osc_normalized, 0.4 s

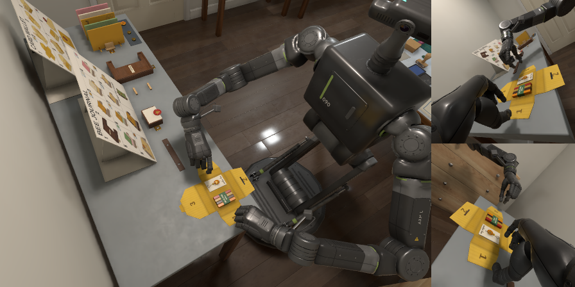R 500 -99 851, 3 24 -97, 10 97 24, 40, tips 16 9 116, 15 84 116, 6 44 74, -10 40 66, -21 39 60. L 477 127 859, 21 -43 -88, -38 79 -47, 8, tips 15 -30 124, 15 -63 125, 6 -44 74, -10 -40 66, -21 -39 60. Base. Camera 755 302 1738, -32 -44 -84, -88 47 9

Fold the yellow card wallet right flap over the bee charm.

[0.012, -0.010, -0.088, 0.000, 0.000, 0.000, 0.17, 0.000, 0.000, 0.000, 0.000, 0.000, 0.000, 0.000, 0.000, 0.000, 0.000, 0.000, 0.000, 0.000, 0.000, 0.000, 0.006, -0.007, -0.087, 0.000, 0.000, 0.000, 0.83, 0.000, 0.000, 0.000, 0.000, 0.000, 0.000, 0.000, 0.000, 0.000, 0.000, 0.000, 0.000, 0.000, 0.000, 0.000, 0.000, 0.000, 0.000]
